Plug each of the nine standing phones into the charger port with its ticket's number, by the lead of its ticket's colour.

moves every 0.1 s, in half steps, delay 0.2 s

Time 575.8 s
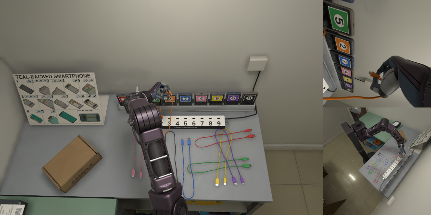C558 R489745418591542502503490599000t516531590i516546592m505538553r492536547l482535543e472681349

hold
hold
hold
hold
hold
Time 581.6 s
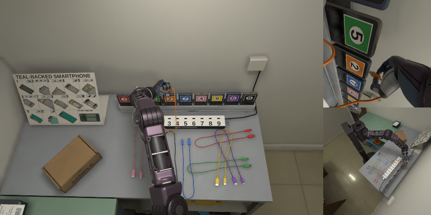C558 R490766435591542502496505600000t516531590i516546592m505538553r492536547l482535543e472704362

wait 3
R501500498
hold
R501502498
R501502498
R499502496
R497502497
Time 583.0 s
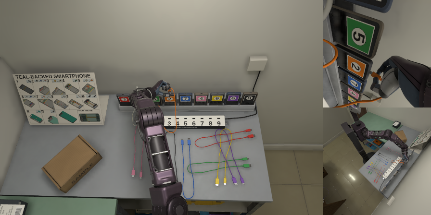C558 R489766435591542502496505600000t515531590i516546591m505538553r492536547l482535543e472704362

Rt502511494i500488492
Ri499487491
Rt503511494
Rt504511494
hold
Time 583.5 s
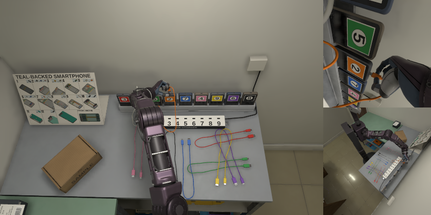C558 R489767435591542502496505600000t514532590i516546592m505538553r492536547l482535543e472704362

R501498498t504513492i502486490
R502494499t505515491i503485489
R504490499t504516491
R502490499t503511494i502489493
Rt502507497i501493497
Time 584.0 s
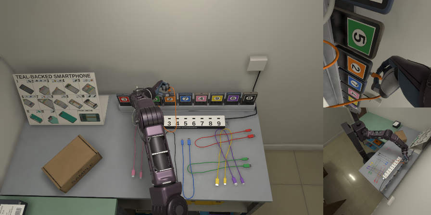C558 R489767435591542502496505600000t515532590i516546591m505538553r492536547l482535543e472704362

hold
hold
Ri502492495
hold
R501498496500500494500
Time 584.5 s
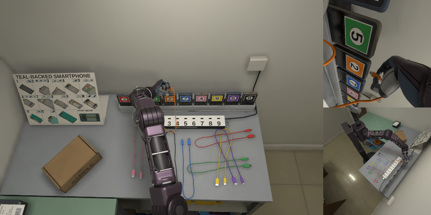C558 R489766436591542502496505600000t515531590i516546592m505538553r492536547l482535543e472703362

R499498496500502487500
R496500495502502480500
R496502495502502479500
R499500496501502483500
hold
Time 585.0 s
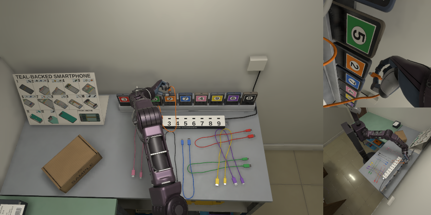C558 R489765435593536501497505600000t515531590i519546592m505538553r492536547l482535543e470706362

hold
hold
Rt503508496i499491494
R501494496
R500480494502500499500t502506497i499493496
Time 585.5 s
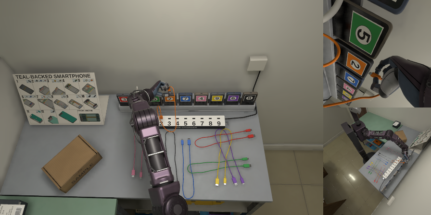C558 R489765435596529500498505600000t515531590i519546592m505538553r492536547l482535543e467708362

R499466484507502502500i501495497
R499462454519506513500t500506498e500442479
R499470421530512524500t500505498
R500478391539518532500i501495497
R506484383543520537500t501506497i501494497
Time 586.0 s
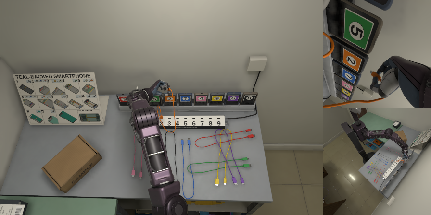C558 R488761432595531501499500600000t517531590i516546592m505538553r492536547l482535543e468702360

R528484408543522539500t501507497i501493496e528432468
R553482440543524543500e545444476
R578484474541524544500t501508496i502492495e566456484
R591492495537524547500t501509495i502491494e578470489
R594506500536524548500t501508496i502492495
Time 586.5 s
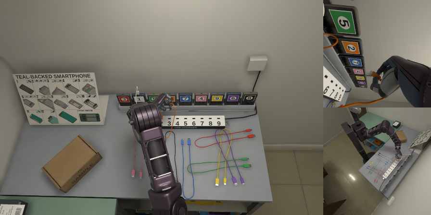C558 R493757410581558503520468593000t516531590i515546592m505538553r492536547l482535543e473683351

R584520499534522548500t501507497i500492496
R565534495532522549500t501504499i499495498
R550546493528522552500i498495497
R530556489527522553500t501504498m500500501r500500501
R511562488525520553500i500495497l500500501
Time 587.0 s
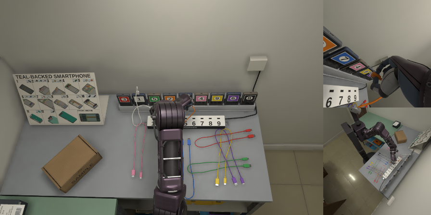C558 R512761410553584511552458574000t516531590i517546592m505538553r492536547l482535543e492679349

R488564487523518556500
R469562487520516559500
R452558486518516559500
R443556490515516556500e560548511
R448562508512512545500e558570520
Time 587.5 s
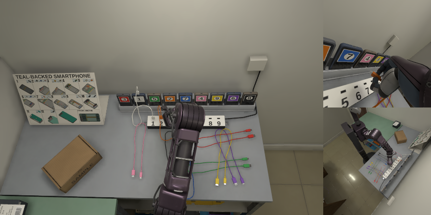C558 R512776408513596524579475556000t516531590i516546592m505538554r492536548l481535544e507684350

R461570522508508533500e538580528
R477562528
R490546522t500505498
R497522511t500506497i501494497
Rt500505498i501496498
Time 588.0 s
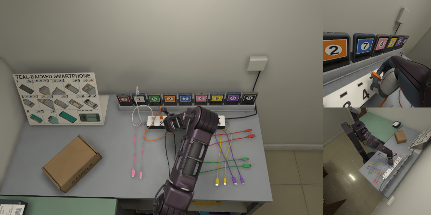C558 R501792411483593533588500548000t516531590i516546592m505538554r492536548l481535544e517699355

hold
hold
Ri501495497
hold
hold
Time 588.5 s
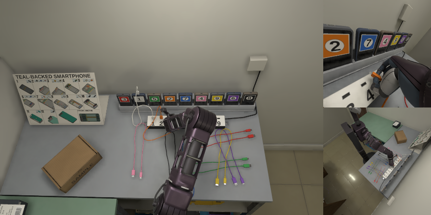C558 R501795412483593533588499548000t515531590i516546592m505538554r492536548l481535544e516702357

R498498499501500502500
hold
hold
hold
R499502498499504498500
